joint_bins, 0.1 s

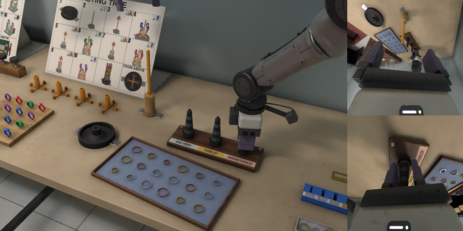R joints -13 52 -59 94 17 -43 -45, 113 -349 57, 0 0 -100, -97 -24 0, 31. L joints 23 20 -62 118 46 -102 117, 279 14 319, -20 -18 -96, 67 -74 0, 94. Torso joints 727. Base. Camera -669 -430 670, 77 27 -57, 34 -94 0

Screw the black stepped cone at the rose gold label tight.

137 130 114 128 126 130 98 84 128 128 128 128 128 128 128 255 128 128 128 128
